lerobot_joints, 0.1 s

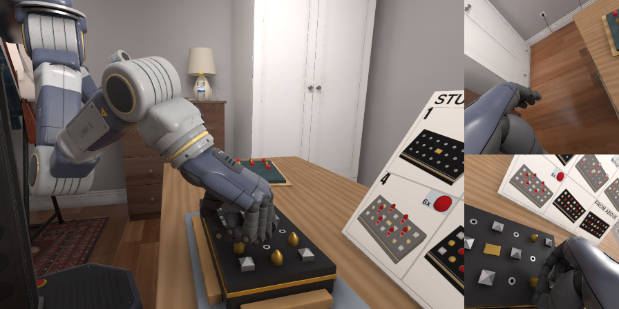R joints 91 36 -21 82 30 -80 -24, 279 -689 58, 1 -2 -100, 75 -66 2, 0, tips 18 40 104, 20 51 105, 7 44 73, -10 40 65, -21 39 59. L joints -58 58 65 134 -44 -108 -47, 401 177 194, 1 -2 -100, -100 0 -1, 96, tips 15 12 123, 21 -106 124, 4 -106 125, -13 -107 122, -28 -104 102. Torso joints 454. Base. Camera 108 -942 248, 51 83 -21, 85 -52 0
{"right_j1.pos": 91.2, "right_j2.pos": 36.0, "right_j3.pos": -20.9, "right_j4.pos": 82.3, "right_j5.pos": 29.8, "right_j6.pos": -80.3, "right_j7.pos": -24.2, "right_grip.pos": 0, "right_thumb_x.pos": 17.6, "right_thumb_y.pos": 39.5, "right_thumb_z.pos": 103.9, "right_index_x.pos": 19.5, "right_index_y.pos": 50.8, "right_index_z.pos": 105.4, "right_middle_x.pos": 6.7, "right_middle_y.pos": 43.5, "right_middle_z.pos": 72.7, "right_ring_x.pos": -9.7, "right_ring_y.pos": 40.2, "right_ring_z.pos": 64.9, "right_little_x.pos": -21.2, "right_little_y.pos": 39.3, "right_little_z.pos": 58.6, "left_j1.pos": -58.5, "left_j2.pos": 58.5, "left_j3.pos": 64.9, "left_j4.pos": 134.4, "left_j5.pos": -44.4, "left_j6.pos": -108.0, "left_j7.pos": -47.1, "left_grip.pos": 100, "left_thumb_x.pos": 15.1, "left_thumb_y.pos": 12.0, "left_thumb_z.pos": 123.1, "left_index_x.pos": 21.1, "left_index_y.pos": -105.7, "left_index_z.pos": 124.2, "left_middle_x.pos": 4.0, "left_middle_y.pos": -106.2, "left_middle_z.pos": 125.3, "left_ring_x.pos": -12.5, "left_ring_y.pos": -106.9, "left_ring_z.pos": 121.5, "left_little_x.pos": -28.1, "left_little_y.pos": -104.4, "left_little_z.pos": 102.2, "t1.pos": 454.2, "forward.pos": 0.0, "left.pos": 0.0, "turn_left.pos": 0.0}

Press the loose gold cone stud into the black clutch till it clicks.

{"right_j1.pos": 91.0, "right_j2.pos": 34.5, "right_j3.pos": -21.1, "right_j4.pos": 79.6, "right_j5.pos": 29.3, "right_j6.pos": -77.7, "right_j7.pos": -25.5, "right_grip.pos": 0, "right_thumb_x.pos": 21.6, "right_thumb_y.pos": 63.1, "right_thumb_z.pos": 89.0, "right_index_x.pos": 24.6, "right_index_y.pos": 29.8, "right_index_z.pos": 90.4, "right_middle_x.pos": 6.7, "right_middle_y.pos": 43.5, "right_middle_z.pos": 69.7, "right_ring_x.pos": -9.7, "right_ring_y.pos": 39.8, "right_ring_z.pos": 62.4, "right_little_x.pos": -21.1, "right_little_y.pos": 39.3, "right_little_z.pos": 56.2, "left_j1.pos": -59.2, "left_j2.pos": 58.5, "left_j3.pos": 64.3, "left_j4.pos": 134.0, "left_j5.pos": -45.2, "left_j6.pos": -107.6, "left_j7.pos": -46.2, "left_grip.pos": 100, "left_thumb_x.pos": 15.1, "left_thumb_y.pos": 12.0, "left_thumb_z.pos": 123.1, "left_index_x.pos": 21.1, "left_index_y.pos": -105.7, "left_index_z.pos": 124.2, "left_middle_x.pos": 4.0, "left_middle_y.pos": -106.2, "left_middle_z.pos": 125.3, "left_ring_x.pos": -12.5, "left_ring_y.pos": -106.9, "left_ring_z.pos": 121.5, "left_little_x.pos": -28.1, "left_little_y.pos": -104.4, "left_little_z.pos": 102.2, "t1.pos": 453.2, "forward.pos": 0.1, "left.pos": -0.1, "turn_left.pos": 0.0}
